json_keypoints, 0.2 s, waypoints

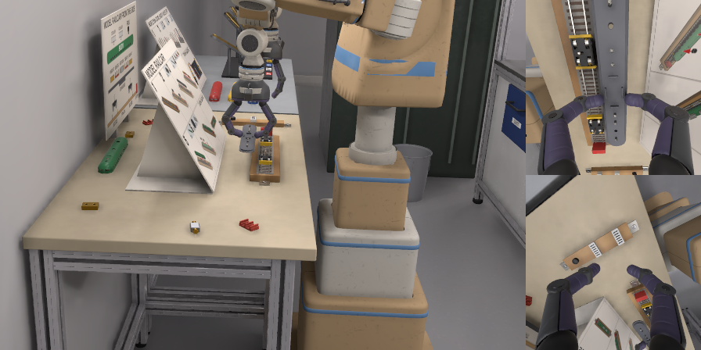R 297 -180 107, -1 0 -100, -86 51 1, 40, tips 0 -28 146, 0 28 147. L 327 129 60, 0 2 -100, 100 1 0, 27, tips 0 23 130, 0 -20 131. Base. Camera 256 1734 548, 2 -94 -34, -100 -4 4
{"right": {"points": [298.2, -180.0, 227.0, 323.2, -195.3, 106.9, 271.5, -164.9, 107.2], "thumb": [0.0, -28.2, 146.3], "index": [0.0, 28.4, 146.8]}, "left": {"points": [326.8, 126.3, 179.8, 350.7, 129.2, 59.9, 303.7, 128.6, 59.8], "thumb": [0.0, 23.3, 130.0], "index": [0.0, -20.4, 131.0]}, "base": [0.0, 0.0, 0.000]}

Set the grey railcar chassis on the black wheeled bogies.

{"right": {"points": [298.1, -179.9, 227.1, 323.1, -195.3, 106.9, 271.5, -165.0, 107.2], "thumb": [0.0, -28.1, 146.3]}, "left": {"points": [309.7, 116.4, 179.0, 325.9, 118.8, 59.0, 293.5, 118.4, 59.0], "thumb": [0.0, 19.9, 128.2], "index": [0.0, -14.9, 128.5]}, "base": [0.1, -0.1, 0.000]}
